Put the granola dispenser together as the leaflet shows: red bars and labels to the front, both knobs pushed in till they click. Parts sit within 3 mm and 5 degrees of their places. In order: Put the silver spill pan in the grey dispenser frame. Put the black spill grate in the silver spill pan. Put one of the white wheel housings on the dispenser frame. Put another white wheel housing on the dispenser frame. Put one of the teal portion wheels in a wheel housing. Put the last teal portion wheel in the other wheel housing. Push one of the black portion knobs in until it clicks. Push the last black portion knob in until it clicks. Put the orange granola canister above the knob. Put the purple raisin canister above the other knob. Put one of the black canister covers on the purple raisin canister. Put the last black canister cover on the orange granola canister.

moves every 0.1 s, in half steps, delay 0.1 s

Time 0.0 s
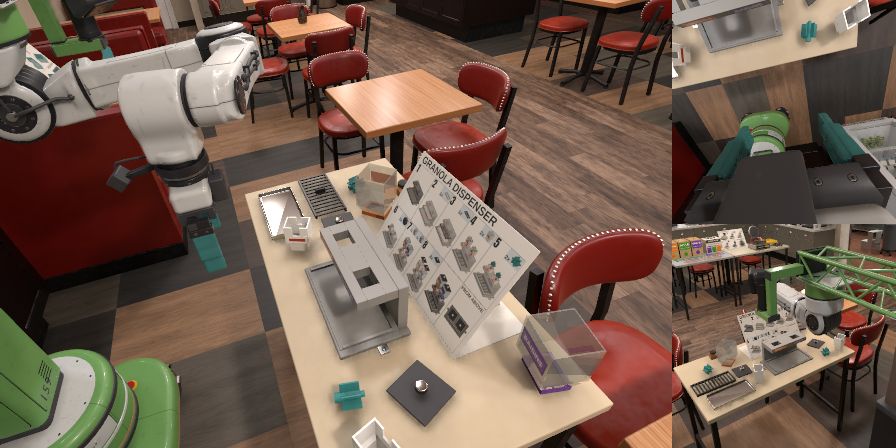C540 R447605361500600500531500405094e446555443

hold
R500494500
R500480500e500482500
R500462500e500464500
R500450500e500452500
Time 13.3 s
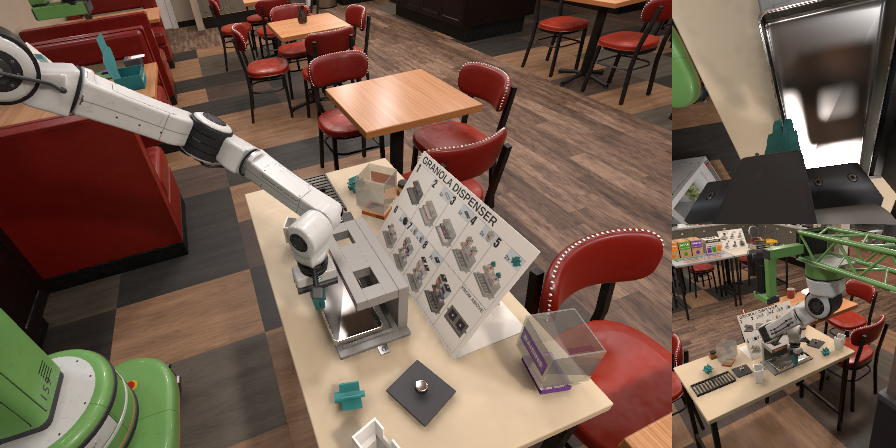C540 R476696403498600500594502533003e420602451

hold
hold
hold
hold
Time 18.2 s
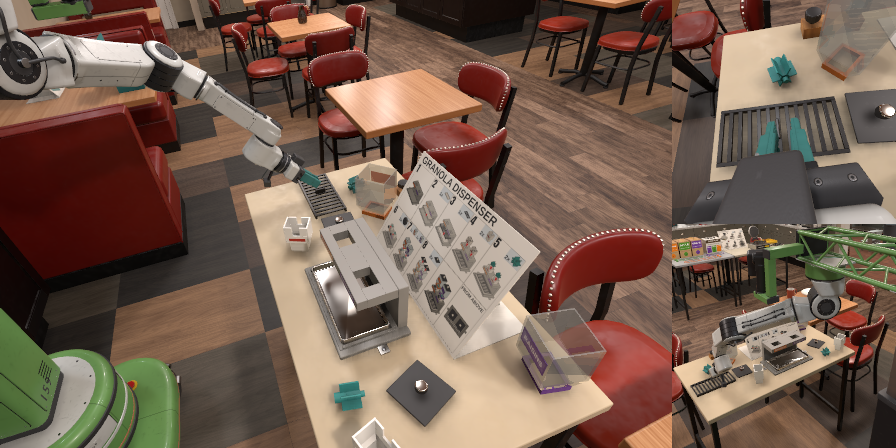C540 R471685524567570523534497406020e385575497

hold
R500500500500500500500
hold
hold
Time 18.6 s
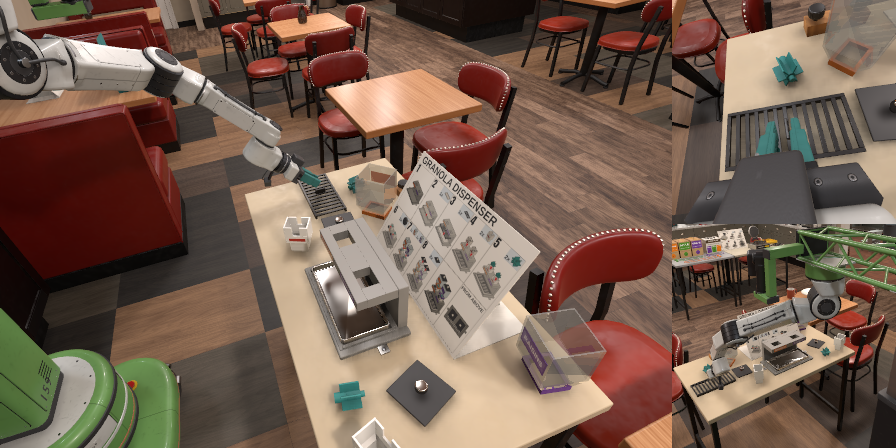C540 R471686527568569523532500405020e385577496

R502518500
R504538501
R502544498
R500534500500498500480
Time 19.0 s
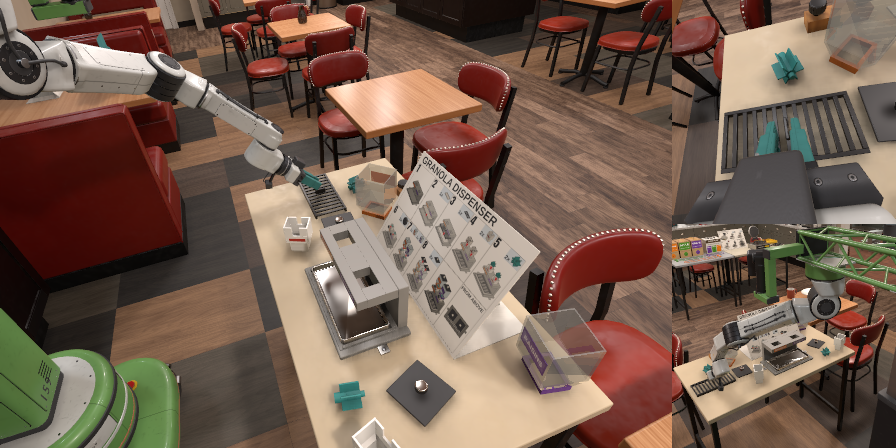C540 R471690527568570523532500405020e387581494

R498520500
R500508498
hold
R500500500
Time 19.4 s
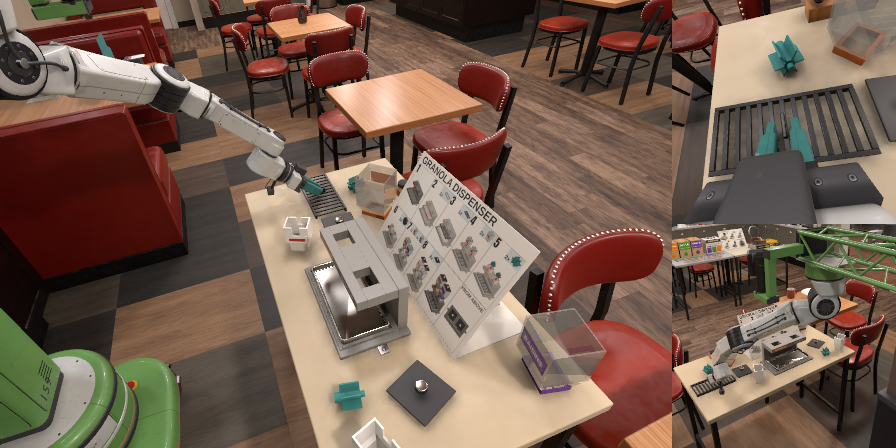C540 R471695527568570524533500406017e388585491

hold
hold
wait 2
R498488500
R500474500
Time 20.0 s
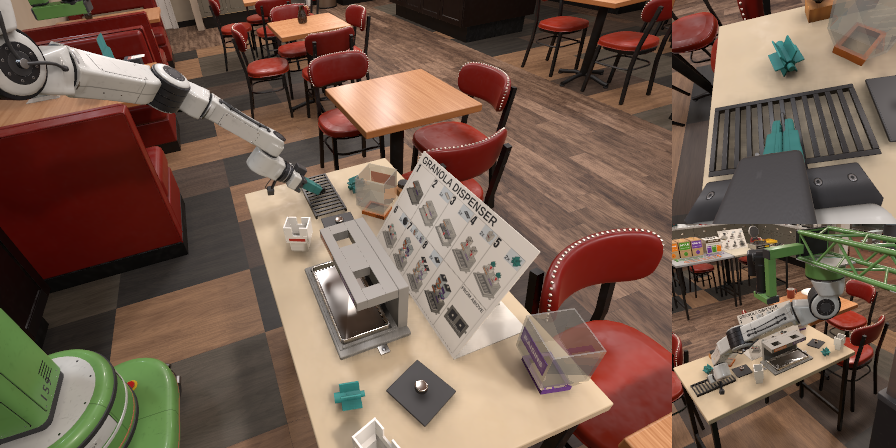C540 R471695527568570524533500406005e388585491

R500458498
R502448488
R499442469
R500436449e479440529
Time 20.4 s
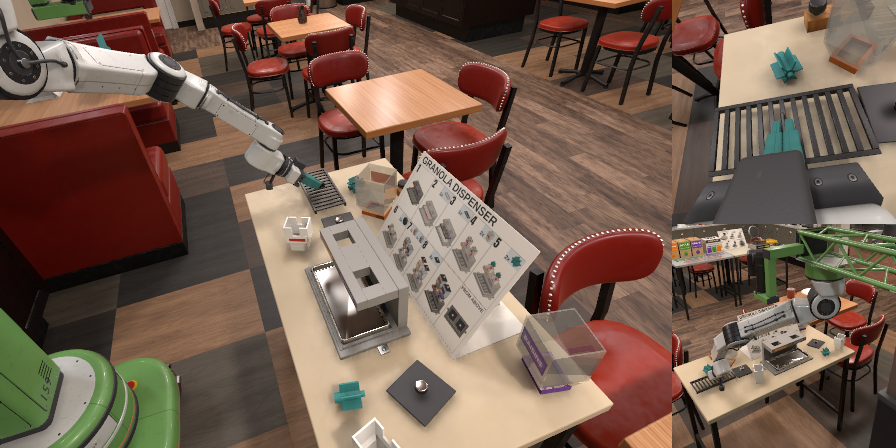C540 R471688526568570524533500406005e386578495

R500430429e479438527
R500426417e480442523
R499428409e483450517
R500434405e488460512
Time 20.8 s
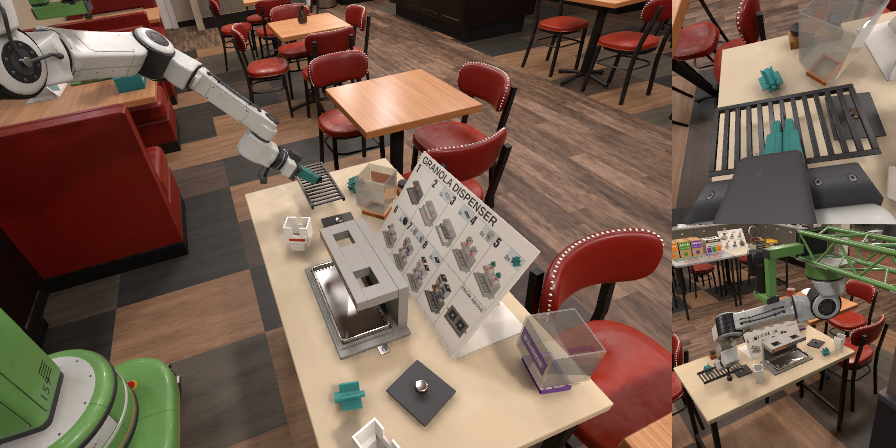C540 R471674513567570524533500406005e381565501

R501442399e493474507
R500452392e500488502
R502456391e506498499
R500458391e515502496
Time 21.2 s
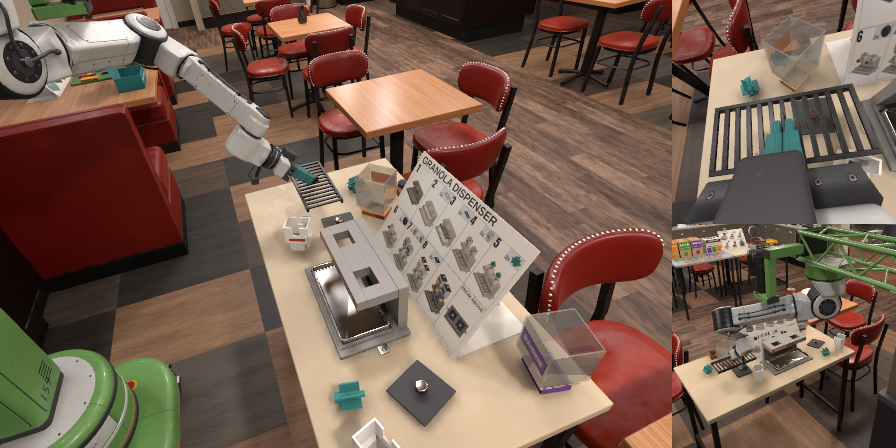C540 R471661492567570524533500406005e379559502

R500462391e519512493
R500468389e528520489
R501482385e540536480
R499494382500500498500e547548473
